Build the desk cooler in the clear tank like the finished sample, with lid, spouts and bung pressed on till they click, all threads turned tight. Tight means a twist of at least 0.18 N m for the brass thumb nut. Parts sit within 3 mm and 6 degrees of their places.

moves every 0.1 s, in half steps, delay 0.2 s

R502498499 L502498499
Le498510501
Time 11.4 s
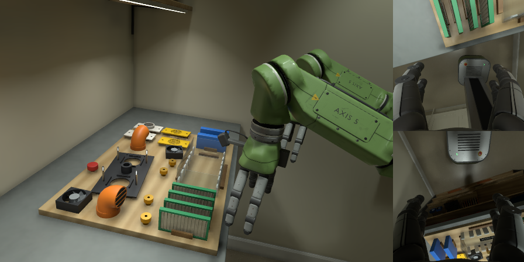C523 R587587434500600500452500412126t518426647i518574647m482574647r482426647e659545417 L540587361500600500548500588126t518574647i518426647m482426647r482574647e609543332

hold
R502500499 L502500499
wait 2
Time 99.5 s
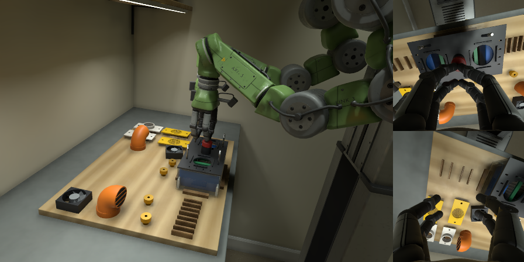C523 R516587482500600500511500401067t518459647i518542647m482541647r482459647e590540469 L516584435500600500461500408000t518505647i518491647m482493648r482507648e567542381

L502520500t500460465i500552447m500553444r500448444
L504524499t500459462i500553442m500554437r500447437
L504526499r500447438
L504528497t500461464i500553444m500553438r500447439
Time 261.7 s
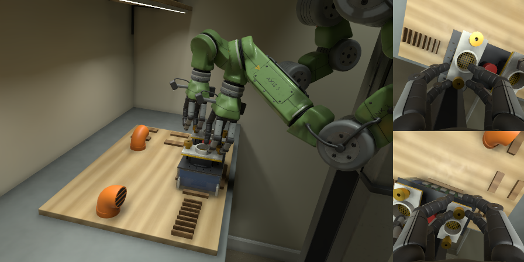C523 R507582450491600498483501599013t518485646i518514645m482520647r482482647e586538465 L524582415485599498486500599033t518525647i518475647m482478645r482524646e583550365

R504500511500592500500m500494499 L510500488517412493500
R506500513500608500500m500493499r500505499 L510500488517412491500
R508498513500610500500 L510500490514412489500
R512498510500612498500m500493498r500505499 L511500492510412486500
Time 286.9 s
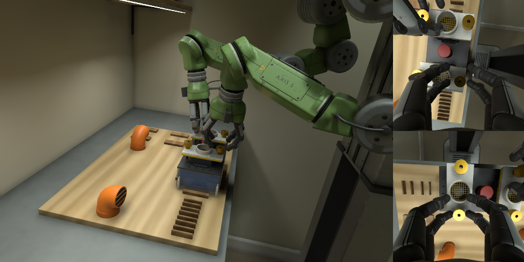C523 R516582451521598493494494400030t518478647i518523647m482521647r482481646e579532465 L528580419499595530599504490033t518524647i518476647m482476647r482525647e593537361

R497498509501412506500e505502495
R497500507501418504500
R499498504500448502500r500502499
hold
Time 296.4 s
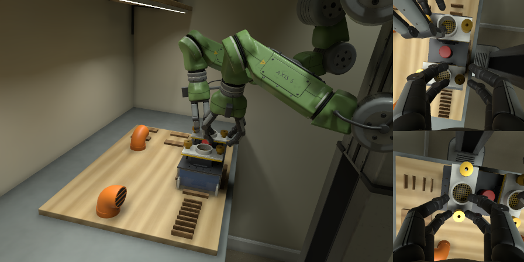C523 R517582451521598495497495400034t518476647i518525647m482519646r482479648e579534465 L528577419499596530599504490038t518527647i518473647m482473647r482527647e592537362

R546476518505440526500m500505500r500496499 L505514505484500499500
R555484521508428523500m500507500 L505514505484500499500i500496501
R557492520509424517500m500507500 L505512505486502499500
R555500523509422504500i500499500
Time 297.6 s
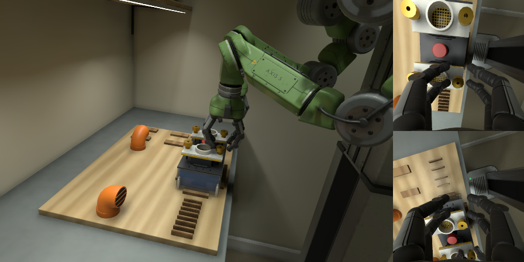C523 R539577461504599510591500459033t518476647i518524647m482525647r482475647e609537470 L529582420502599514599500489033t518524647i518476647m482476646r482524647e586536364

R500500500 Lm500498500
Lt500494500i500505500m500505500r500495500
hold
L498500500t500494500i500505500m500505500r500495500
Lt500496500i500505500m500505500r500495500
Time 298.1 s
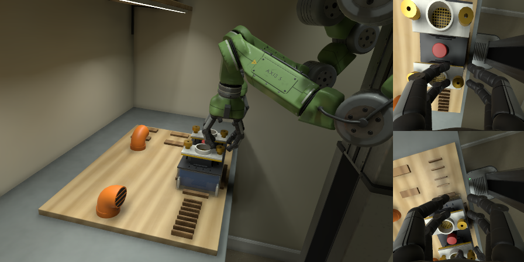C523 R539577461505599510591500459033t518476647i518524647m482525647r482475647e608536470 L529582420502599514599500489031t518523647i518477647m482477647r482523647e586536364

L500500500t500496499i500505499m500505499r500495499
L502500500500502500500t500493497i500510496m500510496r500489496
L502500500498508500500t500501500i500501500m500502500r500496500
L502500500498516500500t500502501m500502500
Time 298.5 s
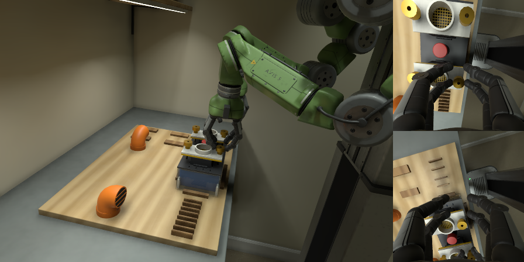C523 R539577461505599510591500458033t518476647i518524647m482525647r482475647e608536470 L529582420502599514599500489017t518516647i518483647m482482647r482519647e586536364

L506500497498540500500r500496500
L511500496496576503500m500503500r500495499
L513500494494600503500r500494498
L513500492494608503500m500504499
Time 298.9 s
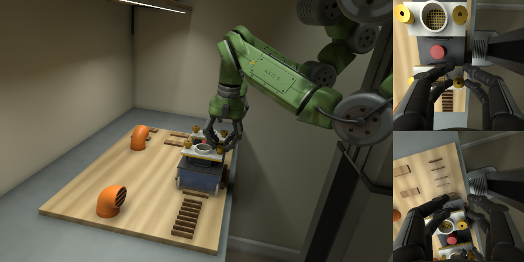C523 R539577461505599510591500458033t518476647i518524647m482525647r482475647e608536470 L529582420503599512597500474015t518515646i518485646m482482647r482519648e585536364

L510500490496610503500r500494498
L508500488498610500500m500505498r500493498
L505500485500610500500m500505498
L501500486500608500500r500492497
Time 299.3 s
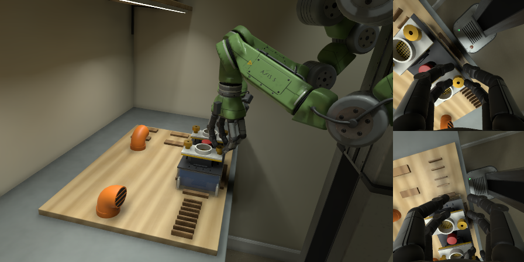C523 R539577461505599510591500458033t518476647i518524647m482525647r482475647e608536470 L532582418507600504552500415016t518516647i518484646m482482647r482519648e583538365

L499500486500608500500m500506498
L496500487500608500500r500492497
L494498487500610500500m500507498e496502503
L492498489498610500500r500491497e498498500
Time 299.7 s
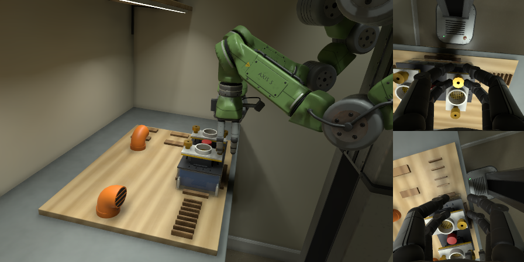C523 R539577461505599510591500458033t518476647i518524647m482525647r482475647e608536470 L533582415508600498476500403016t518516647i518484646m482482647r482518647e582540366

L488500492498608500500m500508498e498496500
L487498494498608498500m500508497e496498503
L487498496496610499500r500490497e496502503
L486498501494610501500m500509497e496506503
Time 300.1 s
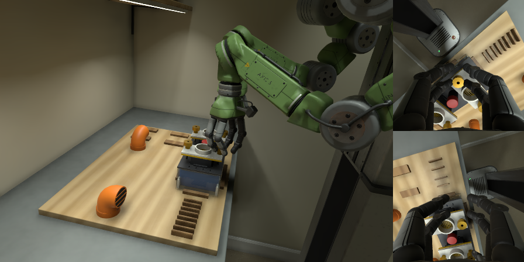C523 R539577461505599510591500458033t518476647i518524647m482525647r482475647e608536470 L530582412505600492414500449016t518516647i518484646m482482647r482518647e582540366

L486498502492610501500r500490496e498506498
L489498504492610503500m500510497
L489498508496610503500m500511497r500490496
L492498510498610502500e508520490
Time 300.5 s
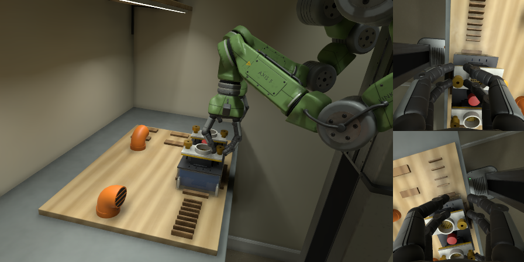C523 R539577461505599510591500459033t518476647i518524647m482525647r482475647e608536470 L527582412497599487403500526016t518516647i518484646m482481647r482517647e581541367

L494498509498608500500m500512496
L494498511500610500500r500489496
L496498511502586500500m500512496
L499498504500544502500
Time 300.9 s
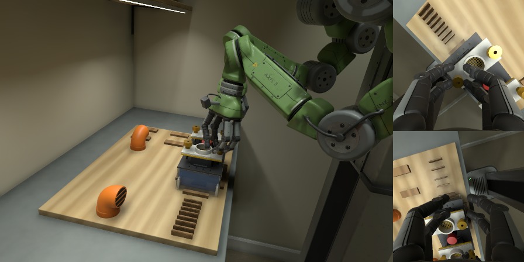C523 R539577461505599510591500458033t518476647i518524647m482525647r482475647e608536470 L525582414487599492450501587016t518516647i518484646m482482647r482517647e582546365

hold
Lm500513495r500488496
hold
Lt500506500i500494500m500507496r500494496
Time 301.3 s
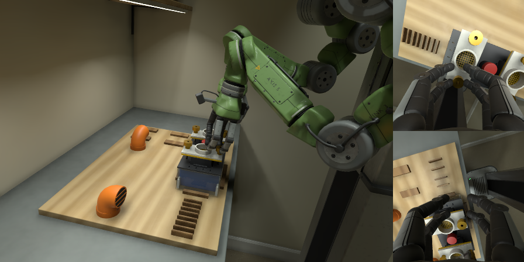C523 R539577461505599510591500458033t518476647i518524647m482525647r482475647e608536470 L524582415484599498488500599016t518516647i518484646m482482647r482518647e583550365

Lt500509500i500491500m500503496r500497496
Lm500502496r500499497
Lm500501497r500499498
Lm500500499r500500499
Lm500499500r500501500
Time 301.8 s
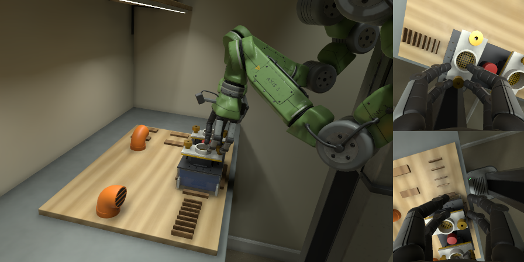C523 R539577461505599510591500458033t518476647i518524647m482525647r482475647e608536470 L524582415484599498488500599031t518523647i518477646m482482645r482519645e583550365

Lm500498501r500502501
Lm500497501r500504501
Lm500496502r500504502
Lr500504502
L501498496500474500500m500497501r500502501
L502494489500430498500
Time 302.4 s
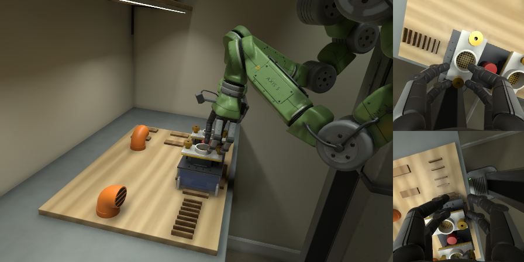C523 R539577461505599510591500458033t518476647i518524647m482525647r482475647e608536470 L524582415484599498488500599033t518524647i518475646m482478645r482522646e582550365

L506494487502396498500
L508496486502382500500
L510498490502380500500
L513498492504382497500e495470507
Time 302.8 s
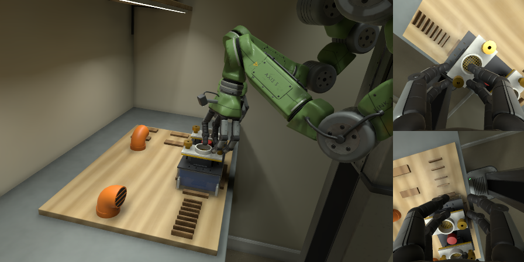C523 R539577461505599510591500458033t518476647i518524647m482525647r482475647e608536470 L525581413489599491438500579033t518524647i518475646m482476646r482524647e582542366

L515500493506382497500e497488507
L516500497508382499500e500500502
L516500501506380501500e504498497
L517502503504382501500e504500497
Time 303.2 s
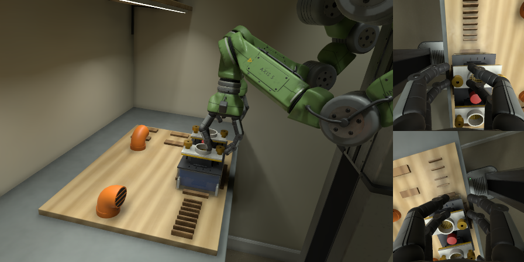C523 R539577461505599510591500458033t518476647i518524647m482525647r482475647e608536470 L527581411499599488401500515033t518524647i518475646m482475646r482524647e581538367

L516502507502382502500e504498497
L512504510500380500500e502502500
L511504514500380498500e500502500
L507502515500382498500e500506500
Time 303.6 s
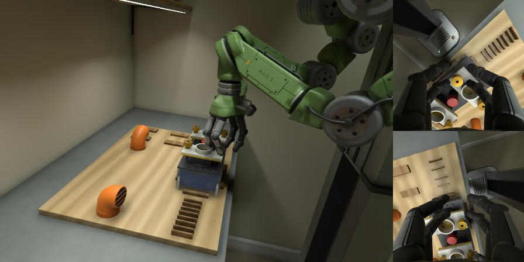C523 R539577461505599510591500458033t518476647i518524647m482525647r482475647e608536470 L531581412506600494432500427033t518524647i518475646m482475646r482524647e582538366

L503498516500382500500e502504500
L499496514500382500500e502500498
L497494515500382500500e502502500
L494496513500382500500
